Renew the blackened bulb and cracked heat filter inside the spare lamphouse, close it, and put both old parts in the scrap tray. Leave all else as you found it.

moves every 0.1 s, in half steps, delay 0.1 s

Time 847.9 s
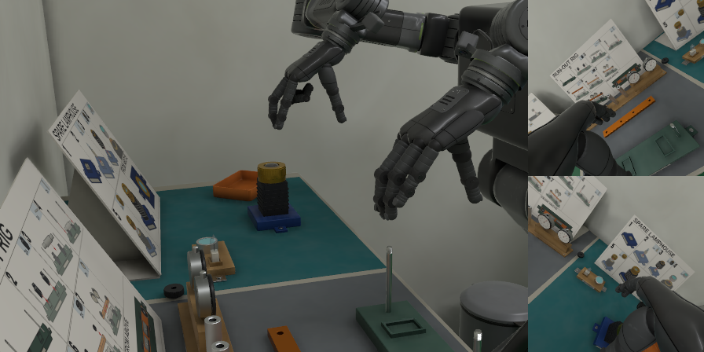C516 R516557530500600500402500481096t515488623i523606624m506606625r490540567l478538563e527517613 L544561428500600500598500520096t515512623i521394624m504394625r487393622l472396602e630558420

Rr500500499l501500498 Lr500503501
Li501500500m501500500r500525500l501510505
Li502500500m502500500r501555484l504540505
Li502500500r502559458l507562483
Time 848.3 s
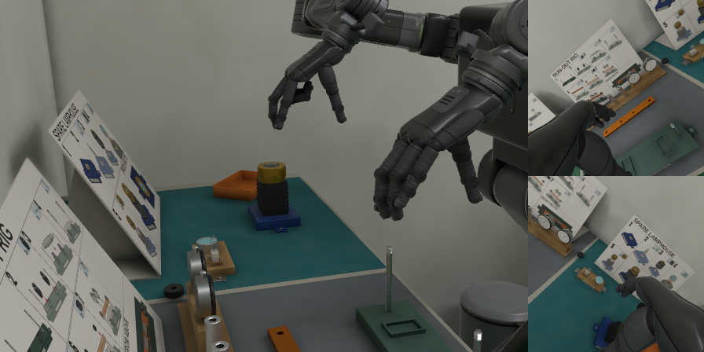C516 R516557530500600500402500481096t515488623i523606624m506606625r490540566l479539560e527517613 L544561428500600500598500520096t515512623i522395624m505394625r487410623l472402606e630558420

Lr502538446l506552457
Lr502512462l503524456
Ll500502474
Lr500499497l500499491
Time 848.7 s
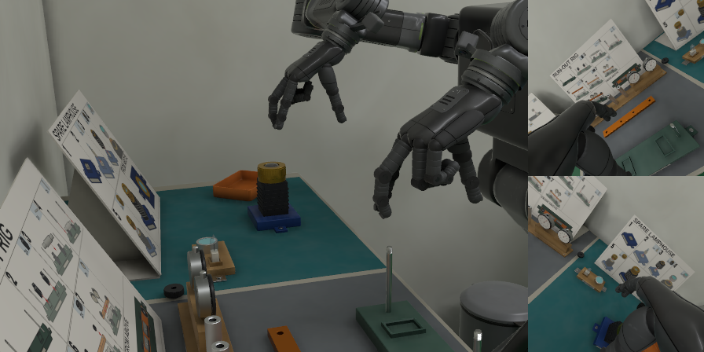C516 R516557530500600500402500481096t515488623i523606624m506606625r490540566l479539560e527517613 L544561428500600500598500520096t515512623i523394624m506394625r490460568l479462566e630558420

R501498504500504500500t500503501i500494501m500497500 Lr500500499l500499497
R498502507500518500500t500509501i500488501m500491500 Ll501500498
R495506511500538500500t500512501i501486501m500488500e504476472
R493510515500562500500t500511500i501489500m500488500e513440461
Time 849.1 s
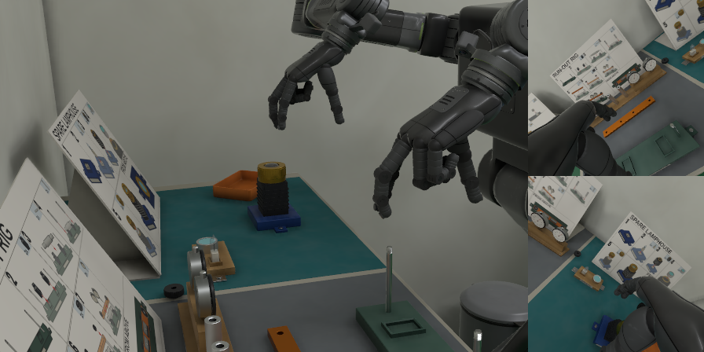C516 R516558531500600500401500488089t515494624i523596626m506600625r490540566l479539560e527517613 L544561428500600500598500520096t515512623i523394624m506394625r490460566l479461560e630558420

R491512519500580500500t500510500i500496500m500489500e524414448
R488512521501590502500t500506500i500497500m500495500e531412438
R488512524501592502500i500499500m501500500e533428434
R488512524500594500500t500507500i500496500m500498500r500500499l500500499e529450434
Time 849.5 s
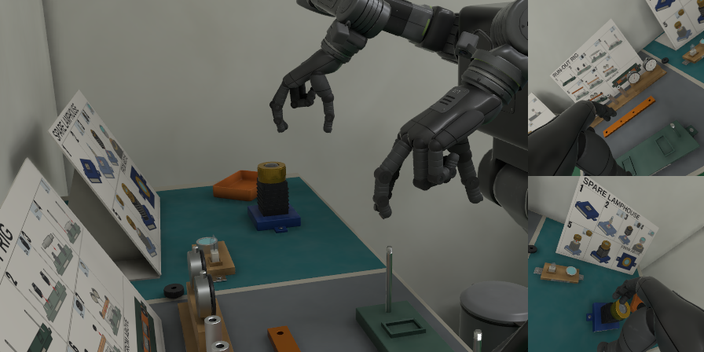C516 R514561534500600500409500541068t515505624i524588626m506589625r490540566l479539560e531503604 L544561428500600500598500520096t515512623i523394624m506394625r490460566l479461560e630558420

R487512522500594500500t500501500i500501500m500499500r500501500e524468438
R487512522500594500500t500505500i500498500m500496500r500500499e518486443
R488512521501594502500t500498500i500501500m500499500r500500501e517492445
R488514524501594502500t500498500e508508457
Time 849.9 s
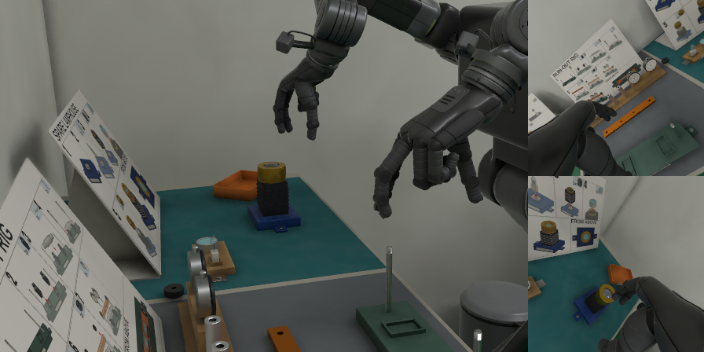C516 R511564538500600500452500588063t515509624i524587626m506587625r490540565l479539559e535496592 L544561428500600500598500520096t515512623i523394624m506394625r490460566l479461560e630557420

R486514525500594500500e494528472
R486518525500592500500e483546487
R484518526500592500500e482544493
R486518525500594500500e488534497
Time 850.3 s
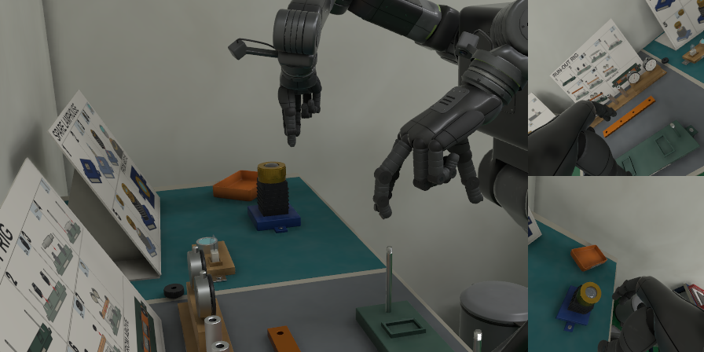C516 R509567543500600500515500599065t515507624i524587626m506587625r490540566l479539559e535500586 L544561428500600500598500520096t515512623i523394624m506394625r490460566l479461560e630558420

R486516525500592500500
R489516525500594500500
R487516527500594500500
R487516527498594501500
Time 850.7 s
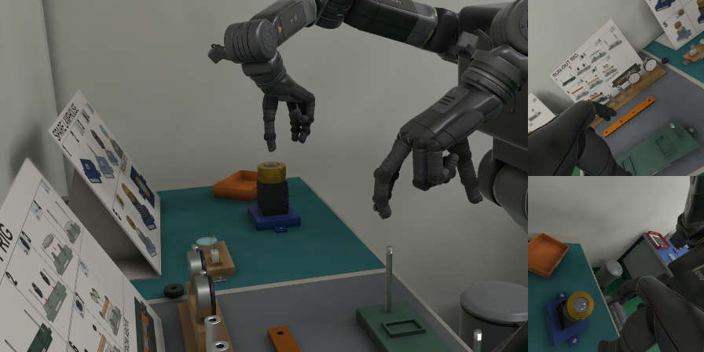C516 R506571547500600500571500570065t515507624i524587626m506587625r490540566l479539559e532507587 L544561428500600500598500520096t515512623i523394624m506394625r490460566l479461560e630558420

R486516525498592501500
R488514524500592500500
R489512523500594500500
R489512523500594500500
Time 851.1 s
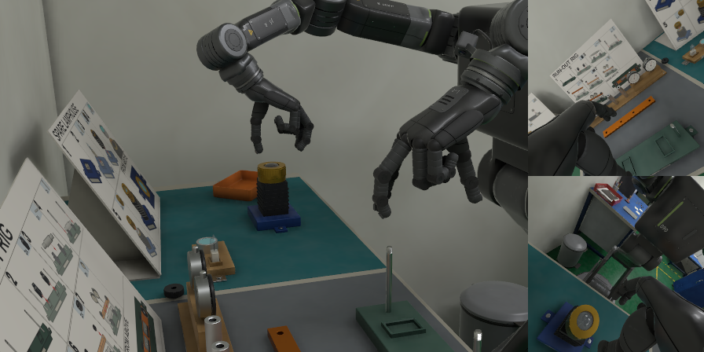C516 R503574551500600501599500513065t515507624i524587626m506587625r490540566l479539559e529511598 L543561428500600500598500520096t515512623i523394624m506394625r490460566l479461560e630558420

R489512523498594501500
R489512523498594501500
R489512523498592501500
R489512523498588501500
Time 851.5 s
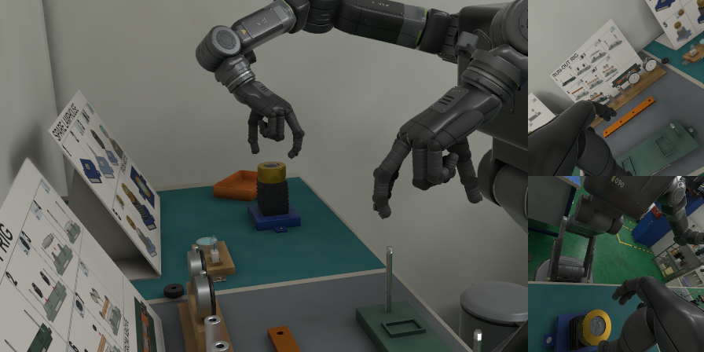C516 R500577555500600501587500451065t515507624i524587626m506587625r490540566l479539559e528511615 L543561428500600500598500520096t515512623i523394624m506394625r490460566l479461560e630558420

R491512521498580501500
R493508518497562500500
R495506511497542500500
R499502506500522500500
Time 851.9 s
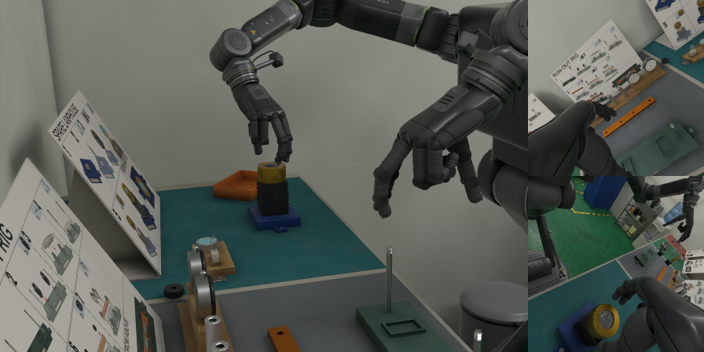C516 R498579559500600500553500415065t515507624i524587626m506587625r490540566l479539559e532509630 L544561428500600500598500519096t515512623i523394624m506394625r490460566l479461560e630558420

hold
hold
hold
hold
hold
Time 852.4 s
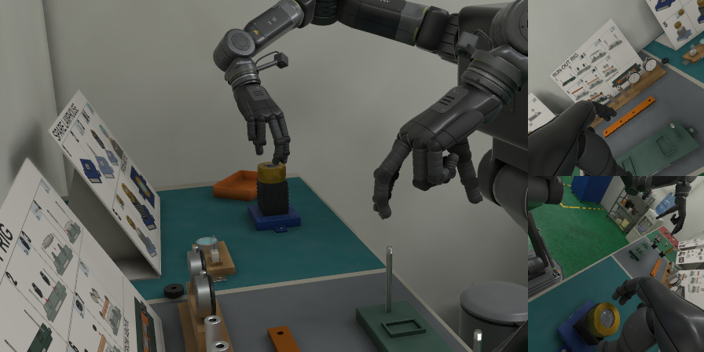C516 R498580559500600500548500412065t515507624i524587626m506587625r490540566l479539559e533508632 L543561428500600500598500520096t515512623i523394624m506394625r490460566l479461560e630558420

R501498504
R502498506
hold
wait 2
R505506496
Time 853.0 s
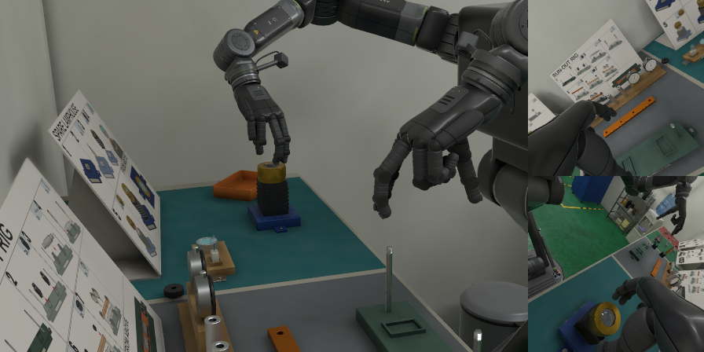C516 R498580560500600500548500412065t515507624i524587626m506587625r490540566l479539559e533508633 L543561428500600500598500520096t515512623i523394624m506394625r490460566l479461560e630558420

R507516490498500501500
R507526492
R503530498t500503500i500498500m500497500
R501530502t500505500i500496500m500495500
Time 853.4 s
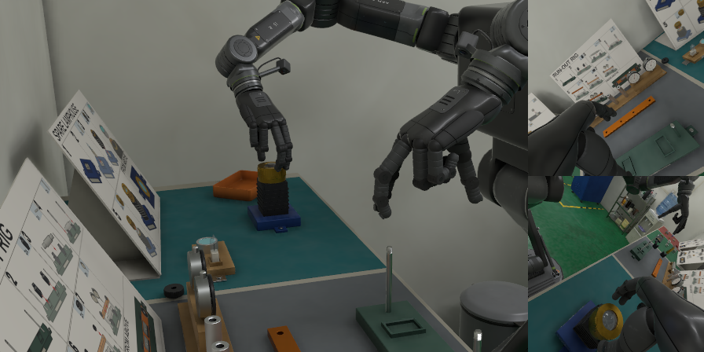C516 R499583558500600500548500412065t515507624i524587626m506587625r490540566l479539559e533510632 L544561428500600500598500520096t515512623i523394624m506394625r490460566l479461560e630558420

R500526503i500496500m500495500
R500514503t500505500i500495500m500495500
Rt500504500i500495500m500495500
Rt500504500i500495500m500495500
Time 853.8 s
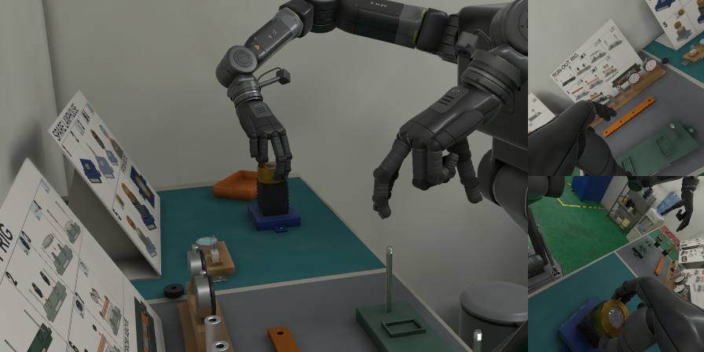C516 R499588558500600500548500412054t515512624i524582626m506581625r490540566l479539559e532512632 L543561428500600500598500520096t515512623i523394624m506394625r490460566l479461560e630558420

Rt500499500i500495500m500499500
R502498503i500498500
Rt500513498i499495499m500494498r500500499
Rt502527495i499489498m500488497r500500497l500500498
Rt503535491i498483496m500483495l501500497
Rm500483495r500500497
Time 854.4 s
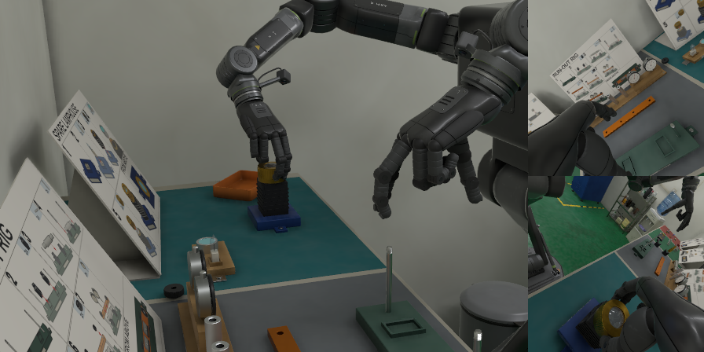C516 R499588558500600500548500412049t515514624i524578625m506579625r490540565l479539559e532512632 L543561428500600500598500520096t515512623i523394624m506394625r490460566l479461560e630558420

Rt502534492i498481497m500481495r500500497l501501497
Rt502534491r500500497
Rr500500497l500500498
R501498502500496500500r500500497l500500498
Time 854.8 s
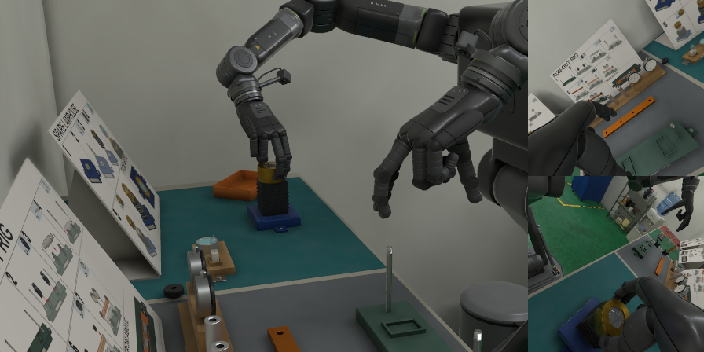C516 R499588558500600500548500412048t515515624i524577625m506578625r490540561l479540555e532512632 L544561428500600500598500520096t515512623i523394624m506394625r490460566l479461560e630558420

R501498502500478500500
R501498502500454500500
R501498502501422502500i499482496r500501498l500501498
R502498503501398502500
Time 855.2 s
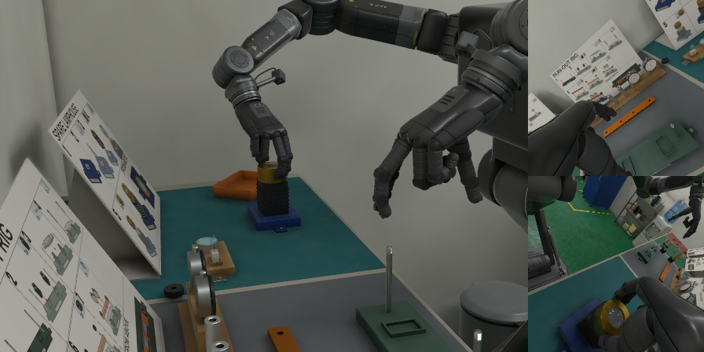C516 R499588558500600500559500420048t518514624i523578626m506577625r490540559l479540553e530514628 L544561428500600500598500520096t515512623i523394624m506394625r490460566l479461560e630558420

R502498503500384500500
R501498504502378499500t497535490m500483495r499501499l500501499
R501498504503378500500e497510394
R501498504501380502500
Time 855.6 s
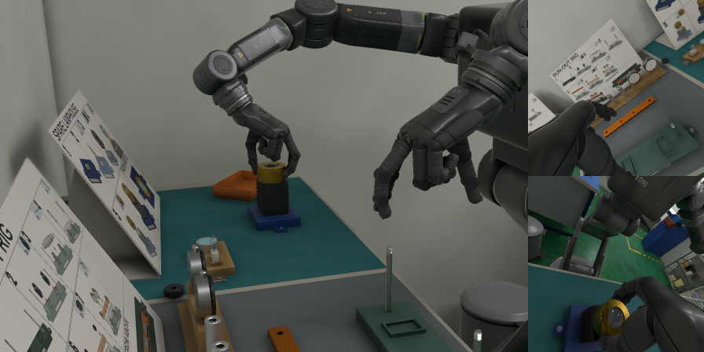C516 R499588558500600499598500481048t516515624i524577625m506577625r490541557l478541551e526520610 L544561428500600500598500520096t515512623i523394624m506394625r490460566l479461560e630558420

R501498502501380502500r500502499
R501498502501380502500
R501498502501378502500e510468463
R501498502501380502500t503535491
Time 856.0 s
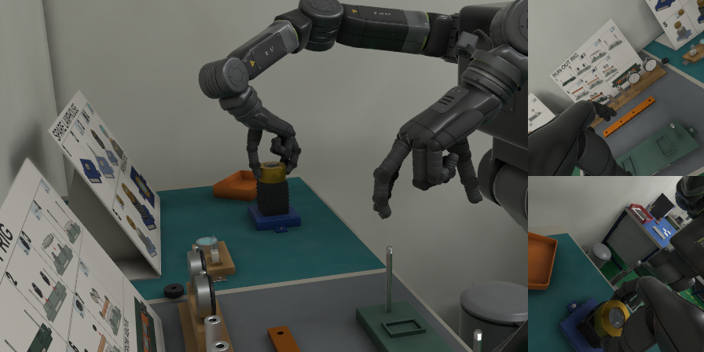C516 R499588558500600499581501559048t514515624i525577625m506578625r490543556l478541551e527519597 L543561428500600500598500520096t515512623i523394624m506394625r490460566l479461560e630558420

R501498502501380502500
R501498502501378502500
R501498502501380502500
R501498502500380500500
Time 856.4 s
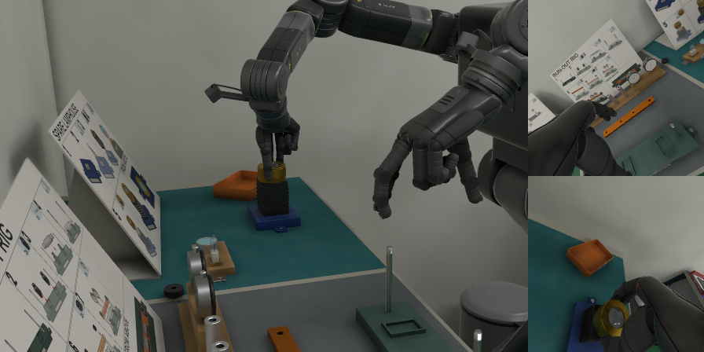C516 R499588558500600500512500599048t514515624i525577625m506578625r490543556l478541551e529511596 L544561428500600500598500519096t515512623i523394624m506394625r490460566l479461560e630558420

R501498502500380500500e503476565
R501498502500380500500t504535491
R501498502500382500500
R501498502500380500500
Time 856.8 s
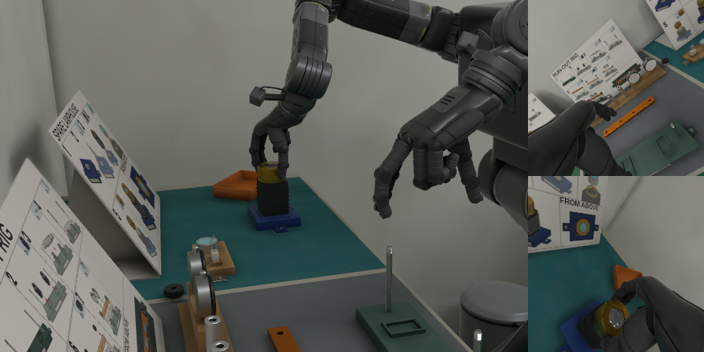C516 R499588558500600500435500576048t514515624i525577625m506578625r490543556l478541551e530505608 L544561428500600500598500520096t515512623i523394624m506394625r490460566l479461560e630558420

R501498502500380500500
R502498503498380501500e524496604
R504498502498382501500e524520611
R504498502500388500500
